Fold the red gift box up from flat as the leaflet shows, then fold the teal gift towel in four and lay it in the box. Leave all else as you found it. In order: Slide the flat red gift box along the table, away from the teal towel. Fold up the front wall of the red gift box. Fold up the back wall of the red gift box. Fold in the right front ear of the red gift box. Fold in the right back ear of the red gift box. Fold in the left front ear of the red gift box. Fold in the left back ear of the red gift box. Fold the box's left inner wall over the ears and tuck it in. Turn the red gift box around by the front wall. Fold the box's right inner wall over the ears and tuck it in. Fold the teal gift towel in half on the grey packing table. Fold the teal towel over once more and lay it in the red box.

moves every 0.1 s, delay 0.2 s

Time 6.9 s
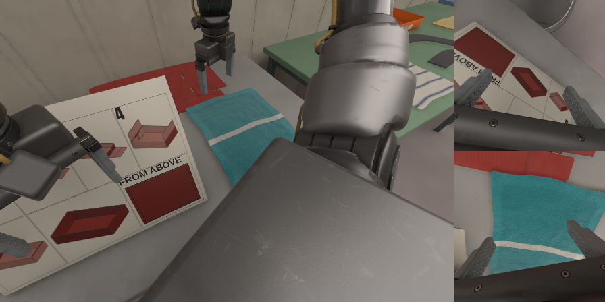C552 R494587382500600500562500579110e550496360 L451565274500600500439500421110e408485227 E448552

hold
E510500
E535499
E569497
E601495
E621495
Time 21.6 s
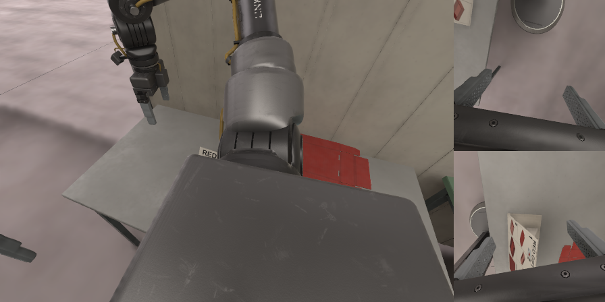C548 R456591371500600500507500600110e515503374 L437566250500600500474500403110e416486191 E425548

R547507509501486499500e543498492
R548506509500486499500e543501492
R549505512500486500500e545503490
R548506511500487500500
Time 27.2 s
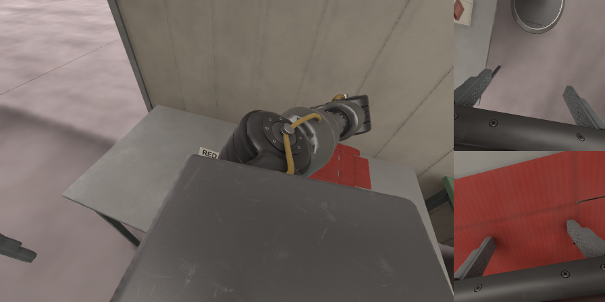C548 R589693400500600500407500537110e581582353 L437566251500600500474500403110e417486191 E425548

hold
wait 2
R500503500
hold
Re499506499
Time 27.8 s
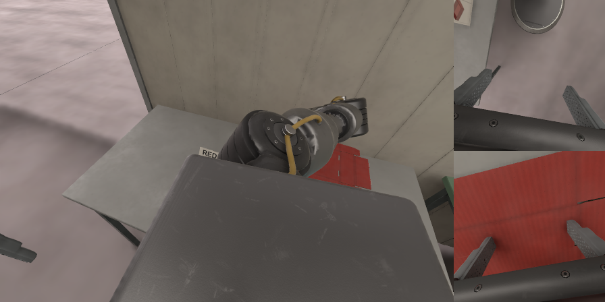C548 R589694400500600500407500537110e581584353 L437566251500600500474500403110e417486191 E425548

hold
hold
hold
hold
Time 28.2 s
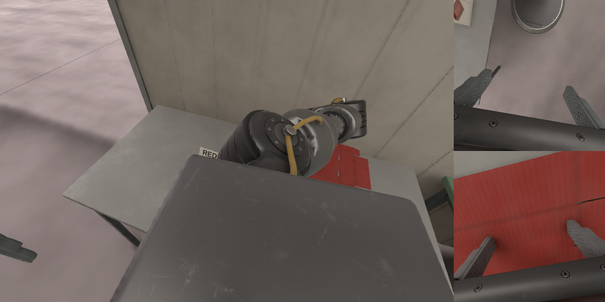C548 R589694400500600500407500537110e581585353 L437566251500600500474500403110e417486191 E425548

hold
hold
hold
B503500500
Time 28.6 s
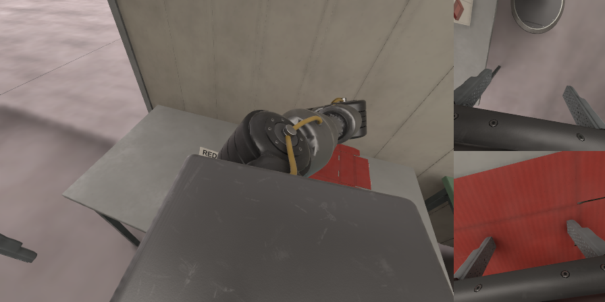C548 R589694400500600500407500537110e581585353 L438566251500600500474500403110e417486191 E425548

B512500500
B526500500
B541500501
B553500501
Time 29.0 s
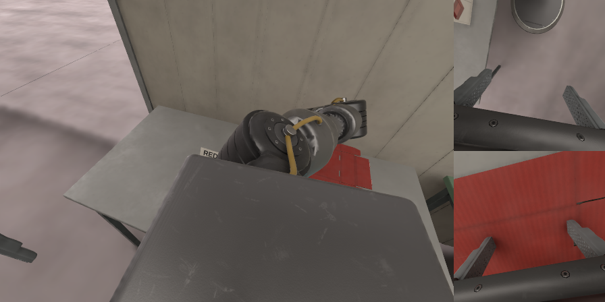C548 R589694400500600500407500537109e580585353 L437566251499600500474500403110e416486191 E425548

B560500501
B563500500
B562500500
B557500500
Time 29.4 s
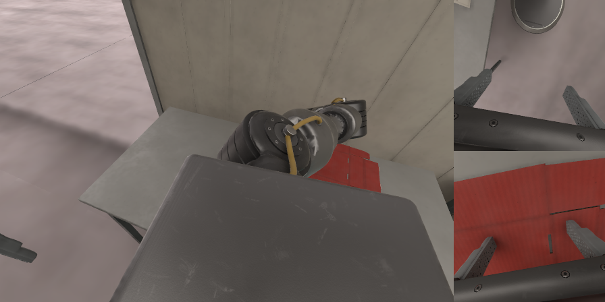C548 R590694400500600500407500537110e582585353 L438567251500600500474500403110e418486191 E425548

B548500501
B535500501
B520500500
hold
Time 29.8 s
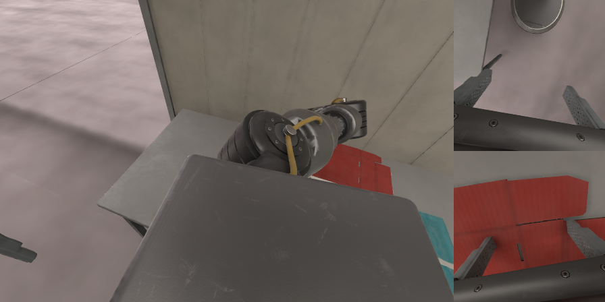C548 R590694400500600500407500537109e582585352 L438567251501600500474500403110e418486191 E425548

hold
hold
hold
hold
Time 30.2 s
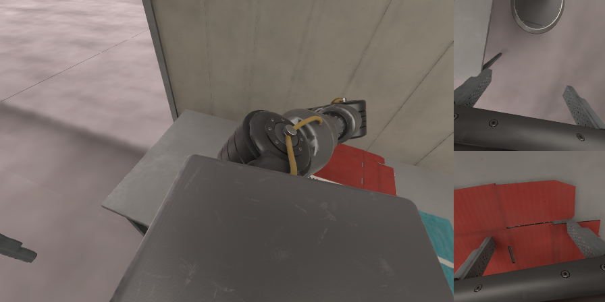C548 R588694400500600500407500537109e580585354 L437566251500600500474500403110e416486192 E425548

hold
hold
hold
hold
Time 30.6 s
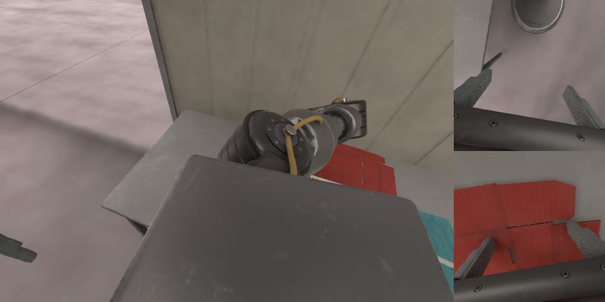C548 R589694400500600500407500536109e581585353 L438566251500600500474500403110e417486191 E425548

hold
hold
R500501501
R499502501
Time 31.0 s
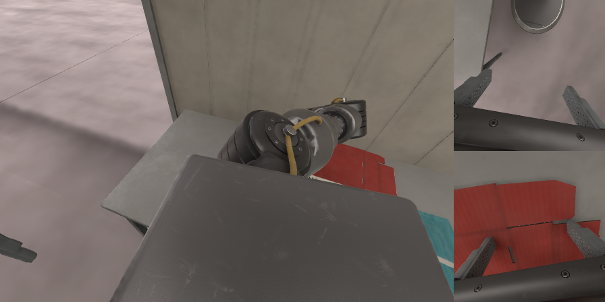C548 R589694400500600500407500536109e581585353 L438566251500600500474500403110e417486191 E425548

R494502503e498506499
R489502505e496508500
R485502506e495508501
R485502507e495507501
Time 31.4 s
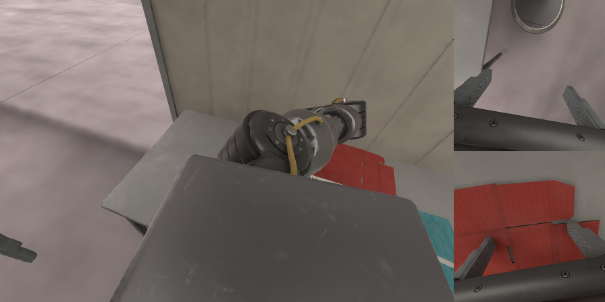C548 R587694401500600500407500537110e580587353 L437566251500600500474500403110e417486191 E425548

R485502506e495507502
R485502506e495507501
R485502506e494507503
R484502507e493507503
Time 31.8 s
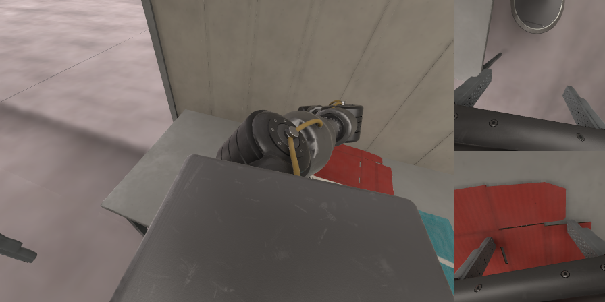C548 R582694403500600500407500537110e579589353 L437566251500600500474500403110e417486191 E425548

R484502507e493508503
R485502506e494507502
R490502504e496505502
Re497503501
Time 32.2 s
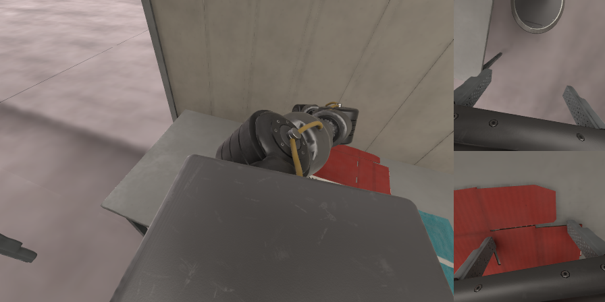C548 R576694405500600500407500537109e576591354 L437566251500600500474500403110e417486191 E425548

hold
hold
hold
R500494500
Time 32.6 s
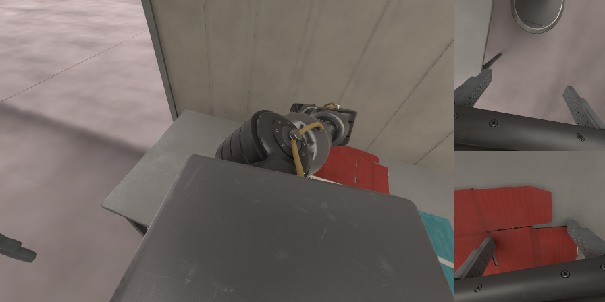C548 R575694406500600500407500537110e576592355 L437566251500600500474500403110e417486191 E425548

R500486500e508496494
R501480500e510494493
R502479499500501500500e509493494
R509481497500506500500
R516485495500513500500
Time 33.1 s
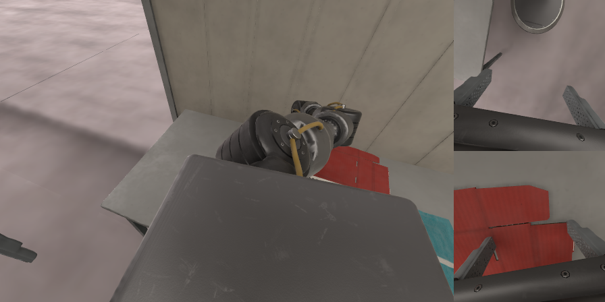C548 R575689405500600500407500537110e579589352 L437566250500600500474500403110e417486191 E425548

R521488494500517500500
R521489494500518500500
R522488494500517500500
R521488493500517500500
